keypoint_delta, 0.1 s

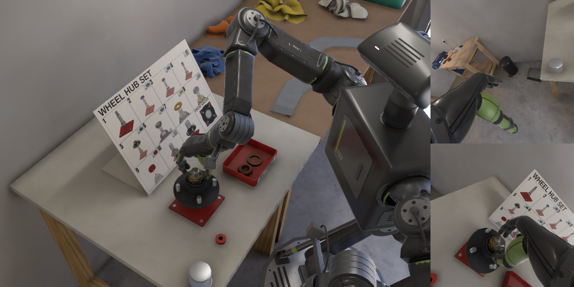R -50 844 705, 0 100 2, -90 0 43, 46, tips 15 16 124, 24 77 125, 6 77 125, -10 40 66, -22 39 60. L 97 765 270, 0 100 0, 99 0 16, 96, tips 15 12 123, 21 -106 124, 4 -106 125, -13 -107 122, -28 -104 102. Base. Camera 989, 0 72 69, 100 0 0

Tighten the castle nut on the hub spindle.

R500500500500500500500500499t500500500i500501500l500500499 L500500499 B500500500
